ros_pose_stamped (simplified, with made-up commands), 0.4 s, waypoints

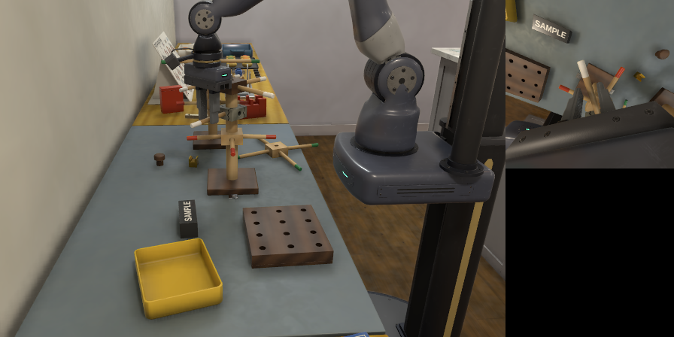R 491 -13 1007, 0 0 -100, 70 -71 0, 28. Base. Camera 462 1009 1323, -7 -91 -40, -100 7 1
pose: {position: {x: 0.4912, y: -0.0125, z: 1.0067}, orientation: {x: -0.926, y: -0.378, z: -0.002, w: 0.000}}
gripper: {position: 0.0280}
base: {forward: 0.0000, left: 0.0000, turn_left: 0.000}

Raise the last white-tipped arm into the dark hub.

pose: {position: {x: 0.4916, y: -0.0122, z: 1.0035}, orientation: {x: -0.925, y: -0.380, z: -0.003, w: 0.000}}
base: {forward: 0.0000, left: -0.0004, turn_left: 0.000}
